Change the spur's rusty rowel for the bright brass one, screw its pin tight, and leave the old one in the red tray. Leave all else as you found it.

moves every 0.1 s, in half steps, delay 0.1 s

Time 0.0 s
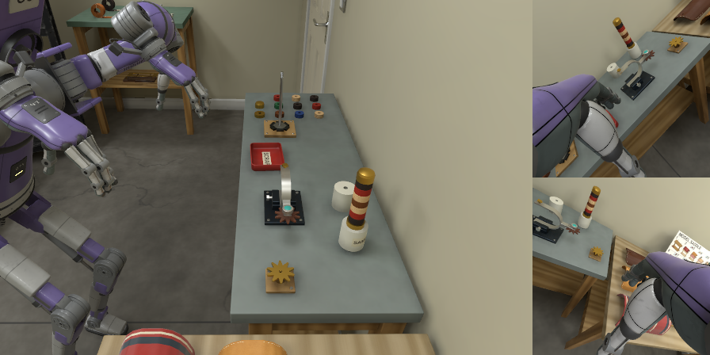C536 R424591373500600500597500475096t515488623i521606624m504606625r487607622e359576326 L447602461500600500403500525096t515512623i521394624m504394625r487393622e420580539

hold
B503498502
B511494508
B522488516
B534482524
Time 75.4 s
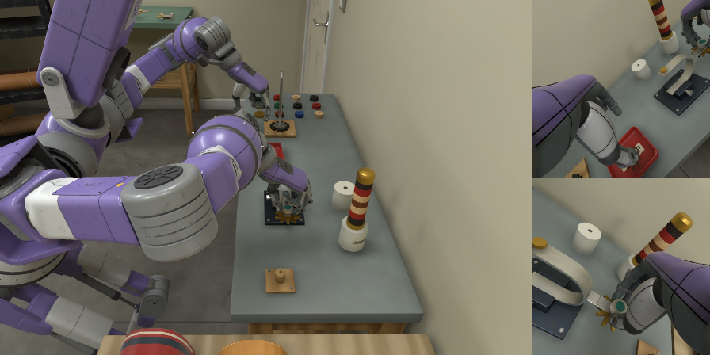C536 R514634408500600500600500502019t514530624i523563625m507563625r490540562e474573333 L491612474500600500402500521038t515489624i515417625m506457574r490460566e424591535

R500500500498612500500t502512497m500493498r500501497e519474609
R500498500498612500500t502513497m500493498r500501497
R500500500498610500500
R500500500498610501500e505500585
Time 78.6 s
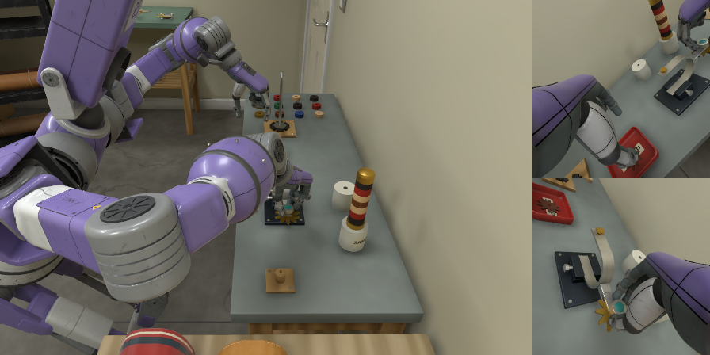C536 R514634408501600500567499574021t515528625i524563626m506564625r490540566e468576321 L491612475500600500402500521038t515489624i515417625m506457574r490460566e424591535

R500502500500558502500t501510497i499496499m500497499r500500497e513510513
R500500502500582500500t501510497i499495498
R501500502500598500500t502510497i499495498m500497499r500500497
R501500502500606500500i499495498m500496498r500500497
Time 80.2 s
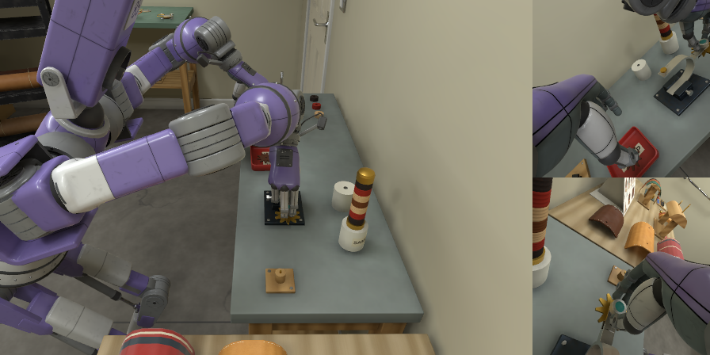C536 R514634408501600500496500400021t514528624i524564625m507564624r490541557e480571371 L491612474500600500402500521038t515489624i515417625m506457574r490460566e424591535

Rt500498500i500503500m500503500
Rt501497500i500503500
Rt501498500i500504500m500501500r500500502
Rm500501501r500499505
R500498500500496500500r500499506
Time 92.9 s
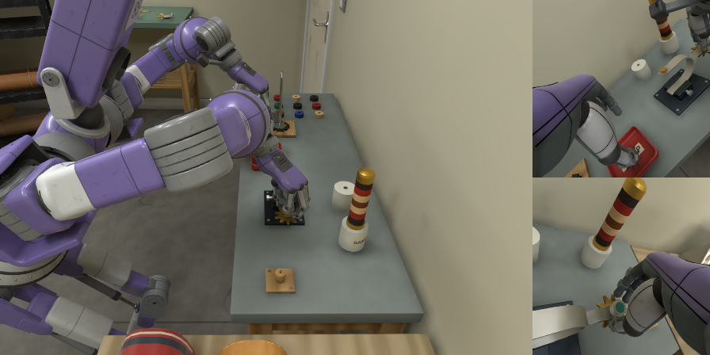C536 R514634408500600500583500444029t514525624i524569625m506569625r490540566e477565354 L491612475500600500402500521038t515489624i515417625m506457574r490460566e424591535

R500500500500390500500e476514402
R500500500500390502500
R500500498500392502500
R500500498502398500500e476534429
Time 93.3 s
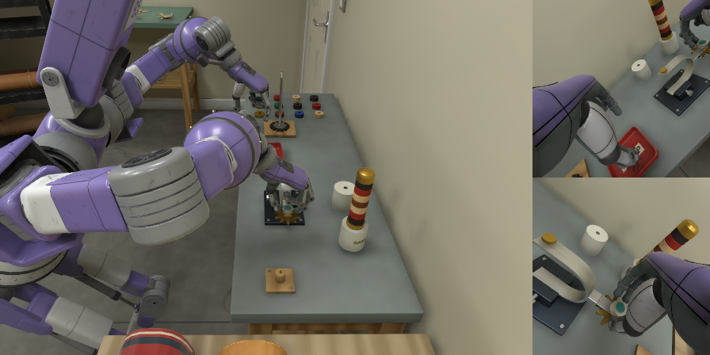C536 R514634408500600499598500522029t514525624i524569625m506569625r490540566e472568333 L491612475500600500402500521038t515489624i515417625m506457574r490460566e424591535

R502500499502406500500
R504500499502428500500t501504500i500496500m500495500
R502500500502464500500
Rt500504500i500496500m500495500
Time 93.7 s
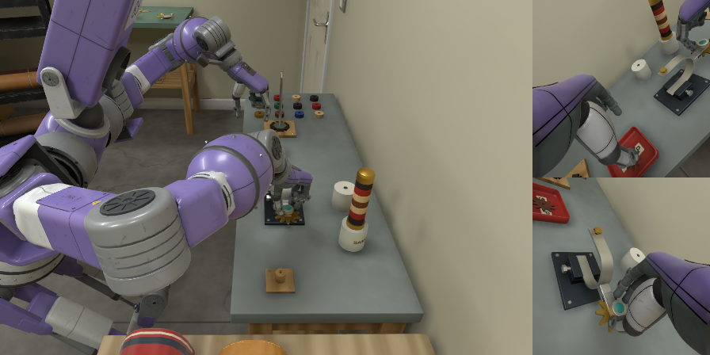C536 R514634408500600500571500571027t515526624i524568625m506567625r490540566e468574322 L491612474500600500402500521038t515489624i515417625m506457574r490460566e423591535

R500500500t500499500i500496500m500497500
R500502500500518502500t500503499i500499500m500499499e503504503
R500502500500552502500t501509498i499498499m500497498r500500498e512512511
R500502500500580500500r500500497e519506525
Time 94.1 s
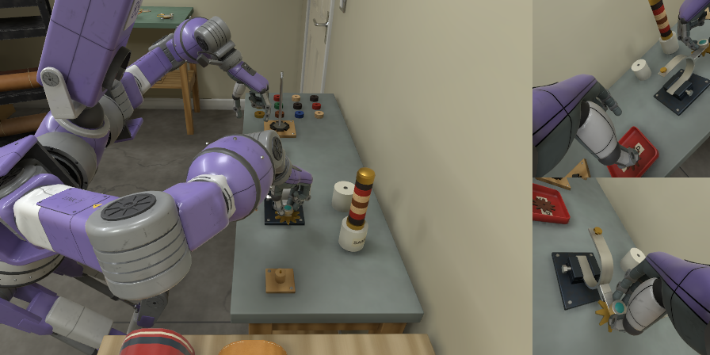C536 R514634408500600500574500567020t515528624i524563625m506563625r490540566e469575322 L491612475500600500402500521038t515489624i515417625m506457574r490460566e424591535

R500500500500596498500m500496498r500500497
R502500500500606500500t502508498i500497499m500495498r500500497
R501500502500608500500t502509497i500496499r500500497
R502498500498614500500r500500497
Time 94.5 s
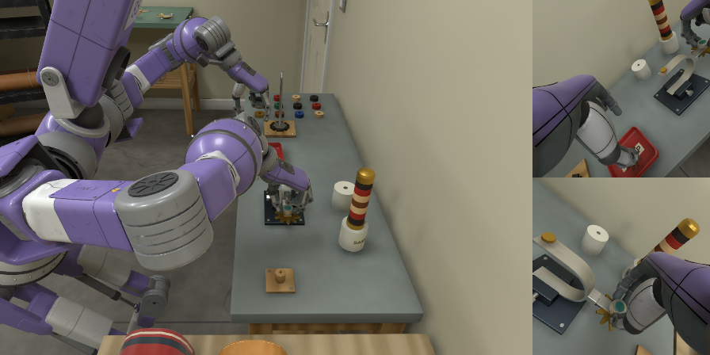C536 R514634408499600501600501503018t514530624i523563625m506563624r490540562e473574330 L491612475500600500402500521038t515489624i515417625m506457574r490460566e424591535

R502500500498612500500t502511497i499495499m500494498r500500497e524476608
R502500500498610500500i499496499r500501497
R500498500498610500500e512494595
R500500500498612500500e506494596
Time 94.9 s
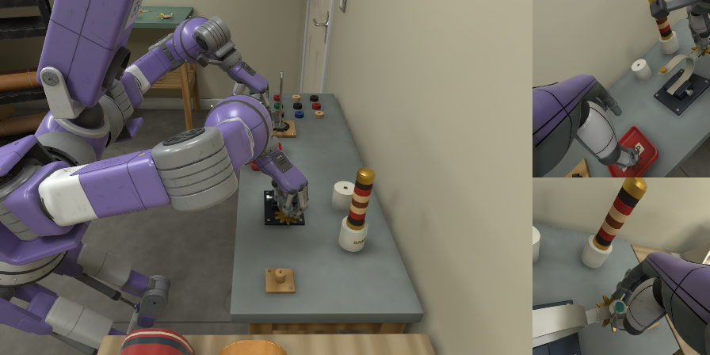C536 R514634408500600501571501429018t514530624i523563625m506563624r490541558e479571351 L491612475500600500402500521038t515489624i515417625m506457574r490460566e424591535

R500500500498612500500r500501499e501496584
R500498500500604500500t502509498m500496499e502508568
R500498500500568500500t501503500i500499500m500498500
Rt500499500i500501500m500500499r500499501
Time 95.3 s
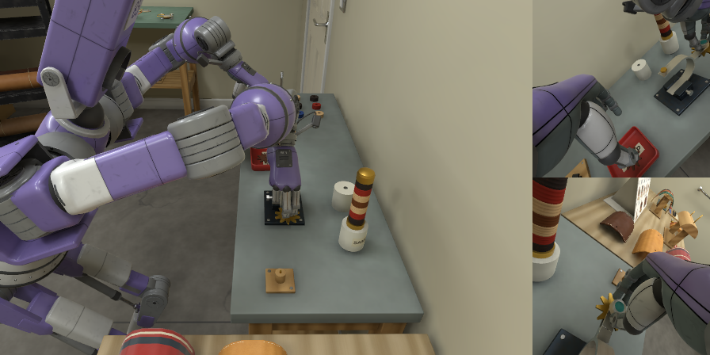C536 R514634408500600500501500400018t515530624i523563625m506563625r490542557e480571368 L491612475500600500402500521038t515489624i515417625m506457574r490460566e424591535

Rt500499500m500501500
R500500500t500498500i500502500m500502500
Rt500498500i500502500m500502500
Ri500502500
Ri500502500m500502500r500500503
Rt501499500i500502500m500503500r500499505
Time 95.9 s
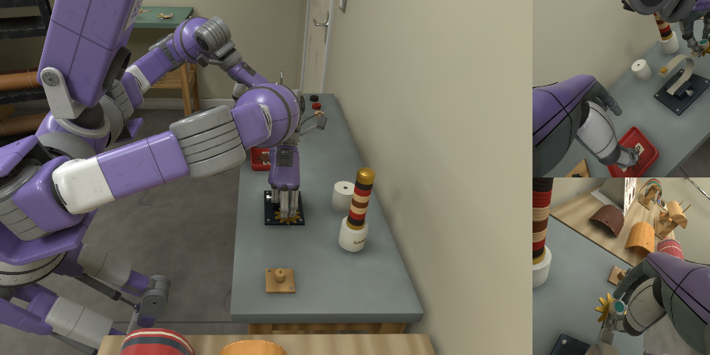C536 R514634408500600500496500400024t514527624i524566625m506566625r490541558e480571370 L491612475500600500402500521038t515489624i515417625m506457574r490460566e424591535

R500500500500492500500t501498500r500499506
R500500500500456500500i500501500r500500505
R500500500500416500500
R500500500500394500500e488468440
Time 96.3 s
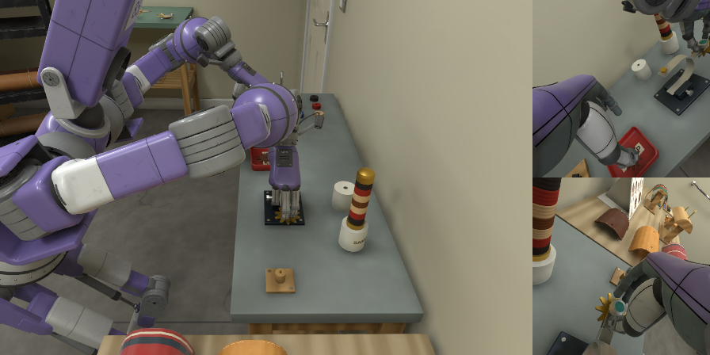C536 R514634408500600500510500400028t515525624i524568625m507568625r490540564e480570368 L491612475500600500402500521038t515489624i515417625m506457574r490460566e424591535

R500500500500388500500
R500498500500386500500i500501500
R500498500500390500500
R498500500500390500500e478504402
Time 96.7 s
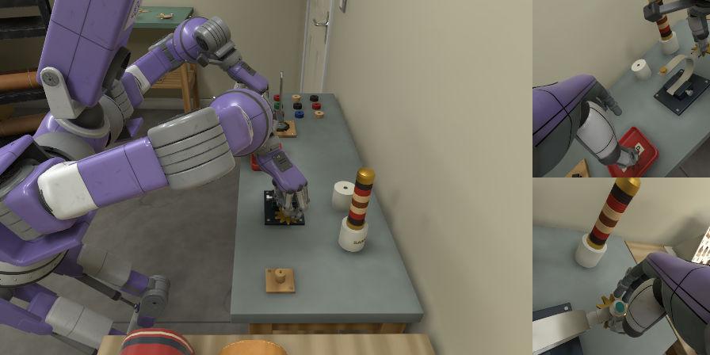C536 R515634408500600500578500438029t515525624i524568625m506569625r490540566e477565353 L491612475500600500402500521038t515489624i515417625m506457574r490460566e424591535

R498500500500388500500
R500500500500390500500
R500500500500388500500e472534411
R500502498502398500500
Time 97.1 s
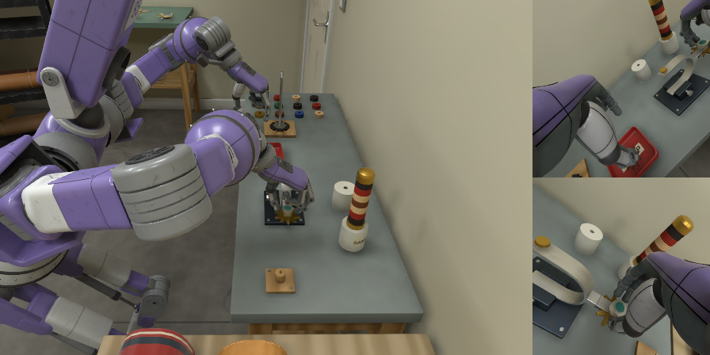C536 R514634408500600499600500505029t515525624i524569625m506569625r490540566e472568332 L491612475500600500402500521038t515489624i515417625m506457574r490460566e424591535

R502500499501410502500
R504500499502426500500t500503500i500497500m500497500
R504500499502460500500t500504500m500496500
Ri500497500
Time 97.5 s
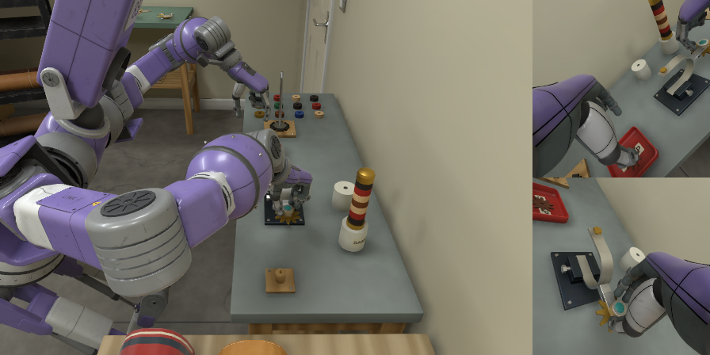C536 R514634408501600500567500574028t515525624i524568625m506568625r490540566e468575321 L491612475500600500402500521038t515489624i515417625m506457574r490460566e424591535

R500500500500502502500t500501500i500497500m500496500
Rt500498500i500497500m500496500
R500500500500502500500i500496500m500496500
Ri500496500m500501500
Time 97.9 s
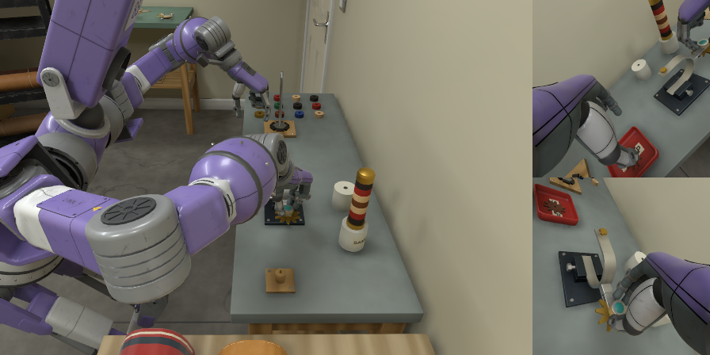C536 R514634408500600500564500577022t515527624i524564625m506563625r490540566e469576321 L491612475500600500402500521038t515489624i515417625m506457574r490460566e424591535

Ri500496500
Ri500501500m500499500
Rt501510498i499496499m500494499
Rt502522494i498490497m499489496r500500497
R500500500500504500500t503531488i498485494m499485492
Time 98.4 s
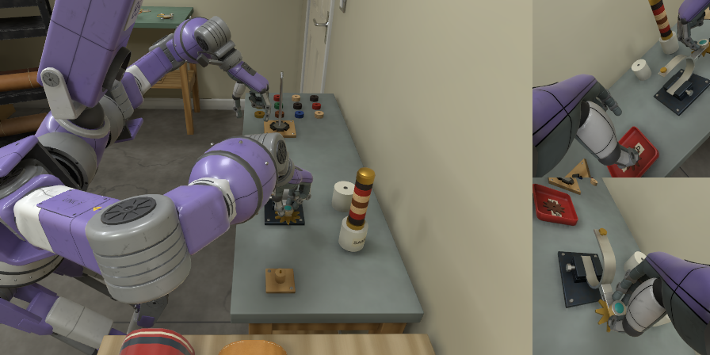C536 R514634408500600500564500576022t515526624i524562625m507563625r490540566e469576321 L491612475500600500402500521038t515489624i515417625m506457574r490460566e424591535

R500500500500526500500m499485493r500500497e498480508
R500500500500548500500t503529488i497485494m499484493r500500497
R500500500500558500500
R500500500500562500500r500500497
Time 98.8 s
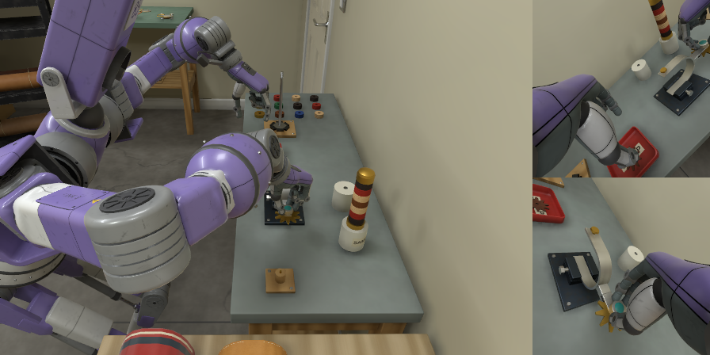C536 R514634408500600500577500564016t515530624i524560625m506561625r490540562e468573323 L491612475500600500402500521038t515489624i515417625m506457574r490460566e424591535

R500500500500562500500r500501497
R500500500500560500500e513476542
R500500500500560500500
R500500500500562500500r500501498
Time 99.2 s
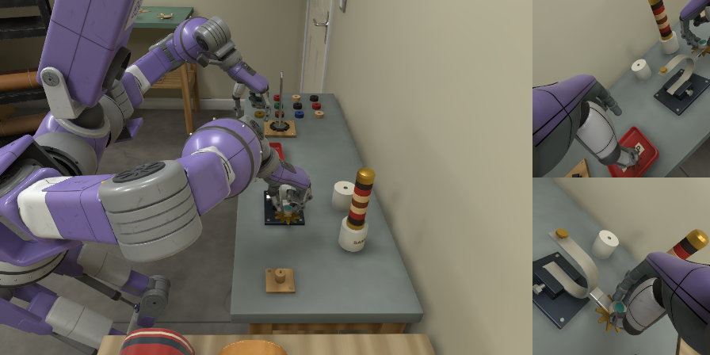C536 R514634408500600500596500529016t515530624i523560625m506561625r490541558e471569330 L491612475500600500402500521038t515489624i515417625m506457574r490460566e424591535

R500500500500562500500
R500500500500562500500
R500500500500562500500e512486560
R500500500501562502500
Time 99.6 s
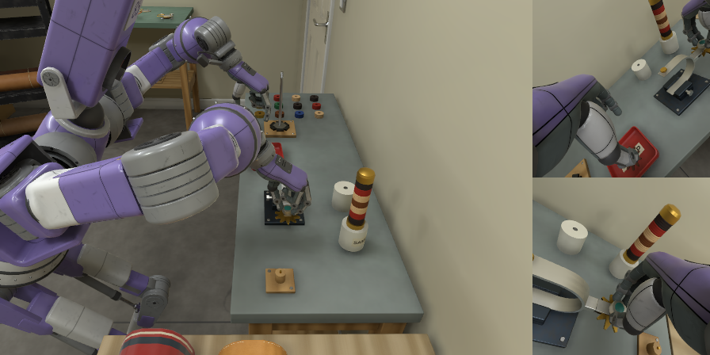C536 R514634408501600500599499485016t515530623i523560625m506561625r490542556e474566341 L491612475500600500402500521038t515489624i515417625m506457574r490460566e424591535

R499500498501560502500
R499500498500558500500
R498500500498544500500
R498500500500488500500
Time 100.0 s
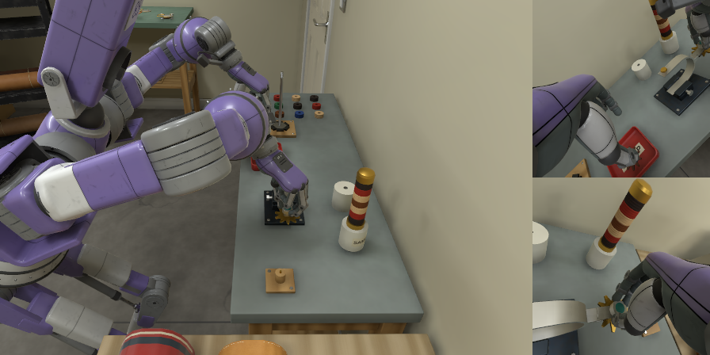C536 R515634408500600500579500439015t511531623i523560625m506562625r490542556e477565353 L491612475500600500402500521038t515489624i515417625m506457574r490460566e424591535

Rt509528489m499482491r499501500
R499500498502488500500
hold
hold
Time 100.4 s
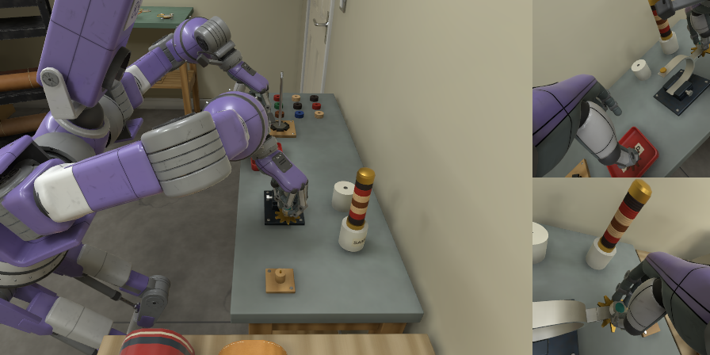C536 R515634408501600500582500443015t513530623i523560625m504561625r489543556e477565352 L491612474500600500402500521038t515489624i515417625m506457574r490460566e424591535

R498500500500514502500
R498500500500528502500
R500500500500532502500
R498500500500532500500
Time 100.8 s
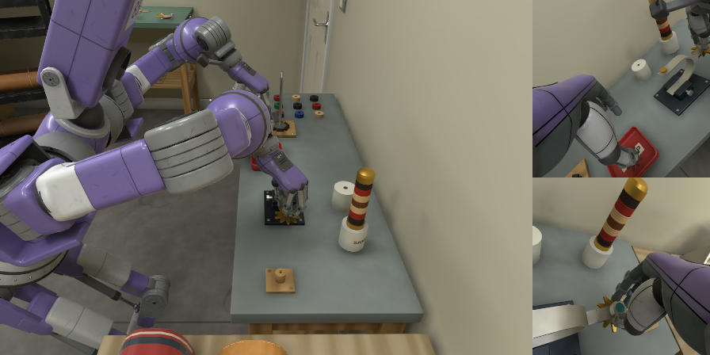C536 R515634408500600500578500438015t512531623i523560625m504561625r489543556e477565354 L491612474500600500402500521038t515489624i515417625m506457574r490460566e424591535

R498500500500534500500t510529488m502484492
R498500500500534500500
R498500500500522502500
hold
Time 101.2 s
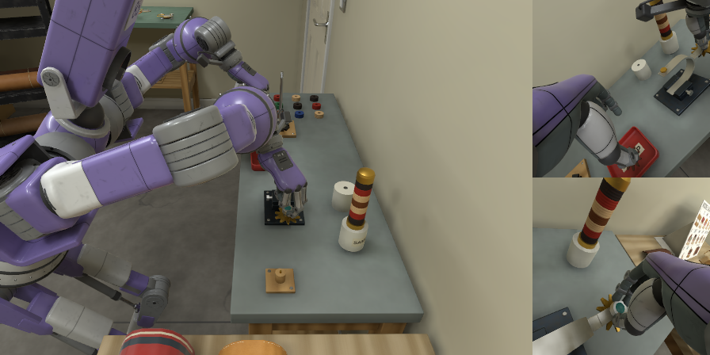C536 R515634408500600500559500420015t511531623i524559625m506562625r489543556e478566359 L491612475500600500402500521038t515489624i515417625m506457574r490460566e424591535

hold
R498500501500512500500t512529488i497485494
R498500501500522500500
R500500502500516500500
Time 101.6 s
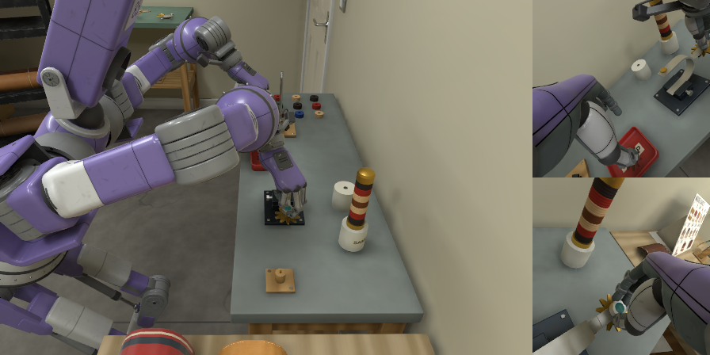C536 R515634408500600500554500416015t510531623i524559625m507562625r489543556e478567360 L491612474500600500402500521038t515489624i515417625m506457574r490460566e424591535

Rt514529488m498482491
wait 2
Rt508515495i498492497m499490496
Rt499500500i500499500m500499500
R498498501502500500500t500499500i500501500m500501500
Rt501499500i500502500m500501500
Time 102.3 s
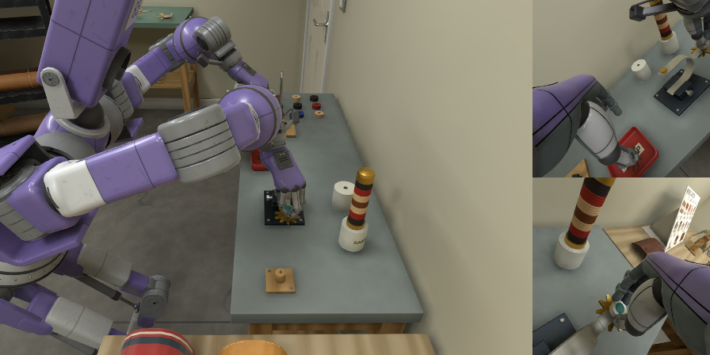C536 R515634408500600500548500412016t509530623i524559625m507562625r489543556e479567362 L491612474500600500402500521038t515489624i515417625m506457574r490460566e424591535

R498500501500498500500t501498500i500502500m500501500
R500498500t501500500i500500499
R500482500t501495500i500506500m500506499r500499502
R500462500t503490501i500514500m499512499r500499505e488476497
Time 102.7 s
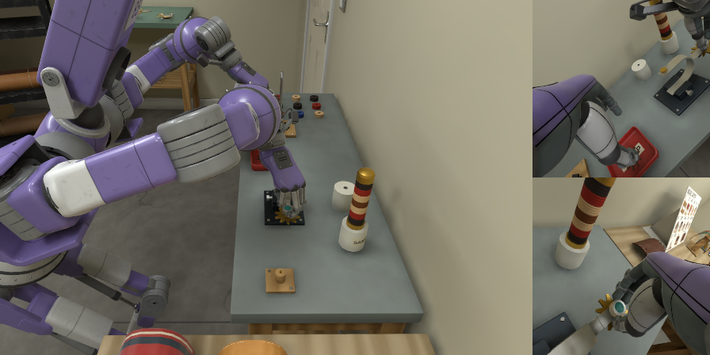C536 R514634408500600500549500413021t509528623i524563625m508565626r489543556e479567362 L491612475500600500402500521038t515489624i515417625m506457574r490460566e424591535

R495448497t504489501i499514500r500499505e485468494
R490446491500498500500i499508500r501499505e483468486
R476450478500488500500t502497500r501499505
R463454467500476500500r500499504
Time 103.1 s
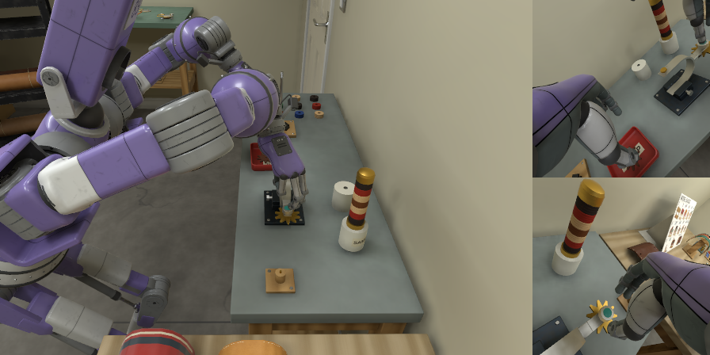C536 R514625408500600500549500413043t513518624i524576625m507576625r489542561e476561360 L491611475500600500402500521038t515489624i515417625m506457574r490460566e424591535

R450458458500470500500t501500500
R444464452500468502500
R442466451500468502500
R444468452500470500500
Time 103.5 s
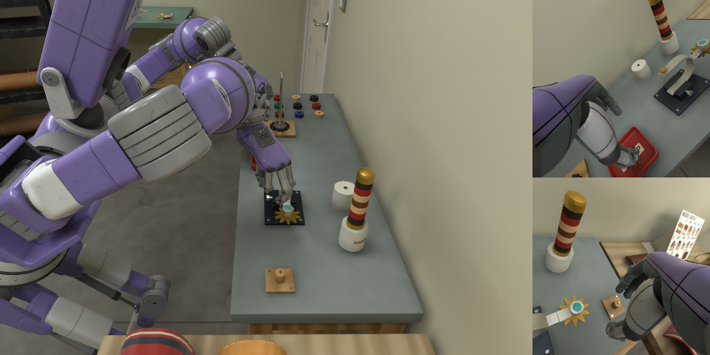C536 R503615399500600500566500425045t514517624i523577625m507577625r490541566e469555345 L491612475500600500402500521038t515489624i515417625m506457574r490460566e424591535

R454474460500474500500
R466480471500482502500
R481488483500490502500
hold
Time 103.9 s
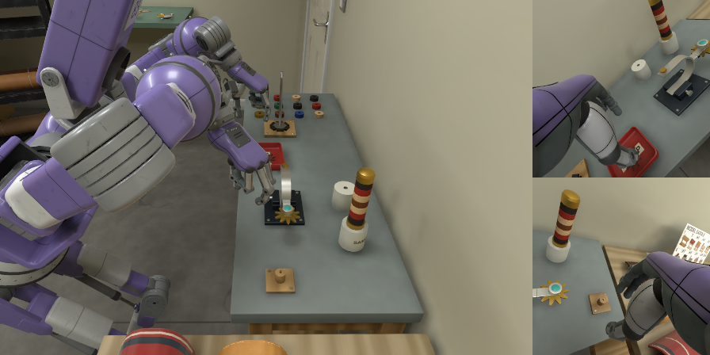C536 R494610391501600501579500438045t515517624i523577625m507577625r490541566e462554331 L491612474500600500402500521038t515489624i515417625m506457574r490460566e424591535

hold
hold
hold
hold
